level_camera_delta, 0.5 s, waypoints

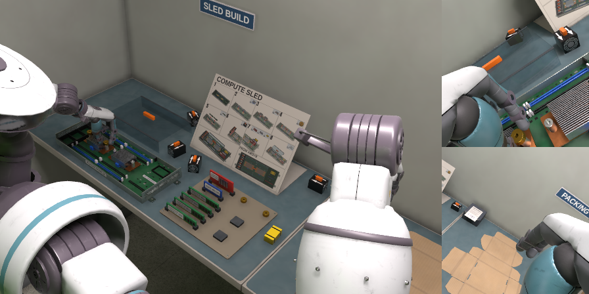R 266 602 614, 0 100 0, 67 0 75, 119, tips 21 -14 152, 30 130 154, 6 130 155. L -405 1074 1445, 0 100 0, -66 0 -75, 0, tips 7 -46 153, 38 -70 155, 9 -55 87. Base. Camera 1133, 1 60 80, 100 -2 0

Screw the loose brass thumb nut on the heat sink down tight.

R500500500t500500500i500500500 L500500500500500500512t515510500i486490500m500500500 B500500500
